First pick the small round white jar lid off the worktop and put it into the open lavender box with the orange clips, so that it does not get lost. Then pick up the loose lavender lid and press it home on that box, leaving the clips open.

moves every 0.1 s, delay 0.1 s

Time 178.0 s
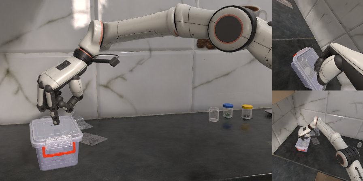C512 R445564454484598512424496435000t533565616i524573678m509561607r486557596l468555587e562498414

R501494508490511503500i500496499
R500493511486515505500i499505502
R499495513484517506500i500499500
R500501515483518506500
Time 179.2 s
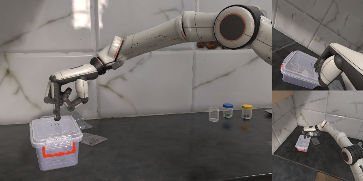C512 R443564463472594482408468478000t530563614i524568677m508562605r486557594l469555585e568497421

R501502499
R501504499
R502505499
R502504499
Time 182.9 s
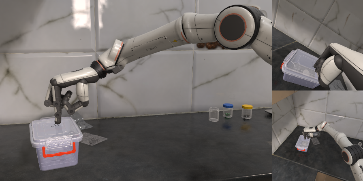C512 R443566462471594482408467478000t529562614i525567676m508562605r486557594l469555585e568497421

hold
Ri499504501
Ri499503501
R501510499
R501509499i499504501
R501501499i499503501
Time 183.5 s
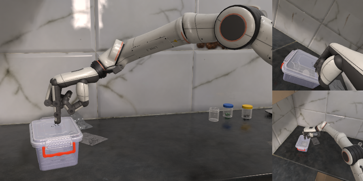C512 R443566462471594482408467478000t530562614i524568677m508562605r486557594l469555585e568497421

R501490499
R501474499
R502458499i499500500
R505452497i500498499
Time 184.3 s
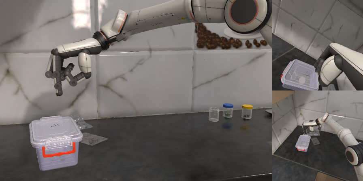C512 R449539459471594483408468478000t530562614i524568677m508562605r486557594l469555585e575483415

R526470487
R520477490
R515484493
R508492496
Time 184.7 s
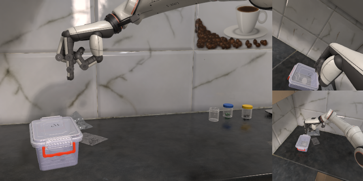C512 R457529455471594483408468479000t530562614i525566676m508562605r486557594l469555585e583474410

hold
hold
hold
hold
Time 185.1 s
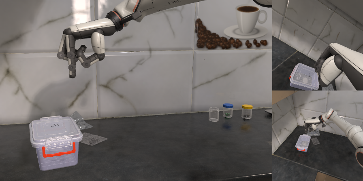C512 R458528455472594482408468478000t530562614i525566676m508562605r486557594l469555585e583474410

R502498499t500502508i498514504m500500506r500500501
Rt497489541i498532506m499503528r500497518l501498507
Rt493455561i499562504m498532559r498515555l500501537
Rt493429549i505564498m497576563r496555575l496535565
Rt496437522i503549495m499572541r496589556l490576557
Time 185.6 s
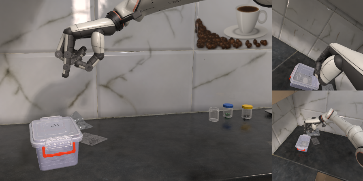C512 R458528455472594482408468478034t524538668i523611683m507577653r485560634l470552610e583474410

Rt499463501i504522495m500547512r498576522l491583524
Rt499486498i503513497m500523500l497556495
Rt499494498r501514498l502517494
Ri502504499l501510495
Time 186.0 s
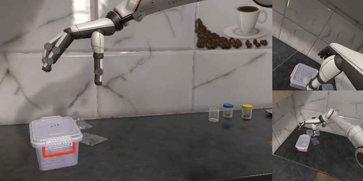C512 R458528455472594482408468478136t521485675i529648677m506647678r482648673l461641649e583474410

Rt500499500
hold
hold
hold
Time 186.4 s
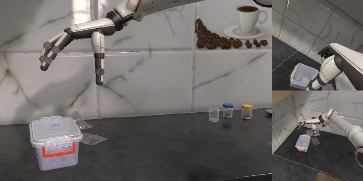C512 R458528455472594482408468478136t521484675i530649677m506649678r483650673l460647646e583474410

hold
hold
hold
hold
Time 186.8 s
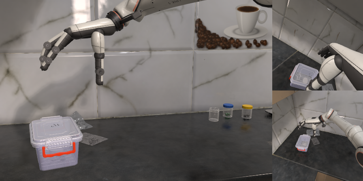C512 R458528455472594482408468478136t521484675i530649677m506649678r483650673l460647646e583474410

hold
hold
hold
hold
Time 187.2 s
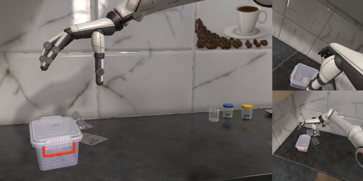C512 R458528455472594482408468478136t521484675i530649677m506649678r483650673l460647646e583474410

done
